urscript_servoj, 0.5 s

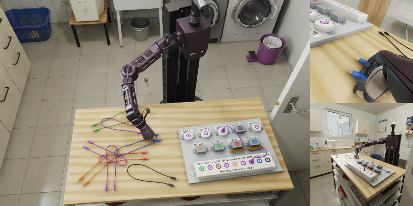R joints 34 72 -45 69 118 -48 -23, 489 -419 -3, -3 43 -90, 100 7 1, 1, tips 15 29 89, 16 48 91, 5 37 56, -8 34 51, -18 33 46. Torso joints 674. Base. Camera 1304 -670 1427, -58 18 -79, 33 94 -3
servoj([0.6018, 1.2511, -0.7886, 1.2015, 2.0608, -0.8292, -0.4046])
rq_move(251)
set_thumb([0.015, 0.029, 0.089])
set_index([0.016, 0.048, 0.091])
set_middle([0.005, 0.037, 0.056])
set_ring([-0.008, 0.034, 0.051])
set_little([-0.018, 0.033, 0.046])
set_torso([0.674])
set_base([0.000, 0.000, 0.0000])

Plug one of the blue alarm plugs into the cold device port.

servoj([0.6563, 1.2972, -0.7862, 1.2511, 2.0126, -0.8758, -0.3263])
rq_move(255)
set_thumb([0.016, 0.039, 0.085])
set_index([0.017, 0.039, 0.086])
set_middle([0.005, 0.037, 0.053])
set_ring([-0.008, 0.035, 0.048])
set_little([-0.018, 0.034, 0.043])
